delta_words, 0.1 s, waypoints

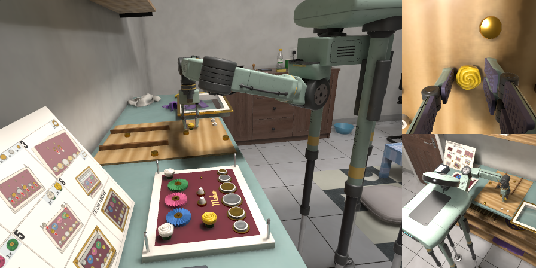R -64 349 1074, -1 100 0, -100 -1 -8, 38. Base. Camera 383, -2 35 94, 100 5 0

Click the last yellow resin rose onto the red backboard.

R up 1 tipaway 0 close 38 B500500500
